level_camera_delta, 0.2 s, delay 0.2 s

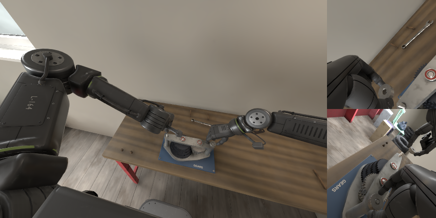R 221 472 241, 0 100 0, -99 0 14, 18, tips 13 18 104, 12 61 106, 6 37 62, -8 34 55, -18 33 50. L 22 437 297, 0 100 1, -37 1 -93, 10, tips 12 -24 104, 13 -56 105, 6 -38 53, -8 -36 47, -18 -35 43. Base. Camera 1425, 0 72 69, 100 0 0

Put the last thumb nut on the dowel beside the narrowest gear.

R500500500500500500499t499501500i500500500m500500500r500500500l500500500 L494513491499500500490t501489497i501511497m500500500r500500500l500500500 B500500500
